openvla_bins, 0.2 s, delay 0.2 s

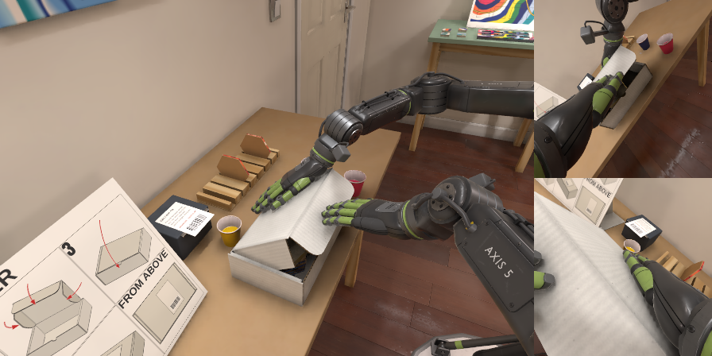R 76 87 801, 9 93 34, -99 6 8, 29, tips 54 105 74, 27 144 97, 4 153 102, -18 144 97, -40 123 85. L 196 125 628, 0 76 65, 60 52 -61, 29, tips 55 -104 74, 26 -143 97, 4 -153 102, -18 -145 97, -40 -123 85. Base. Camera 614, -5 -80 -60

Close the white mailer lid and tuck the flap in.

128 128 129 129 127 129 79 127 128 128 128 128 128 128 128 128 128 128 128 128 128 128 124 133 135 129 128 128 77 128 128 128 128 128 128 128 128 128 128 128 128 128 128 128 128 128 128
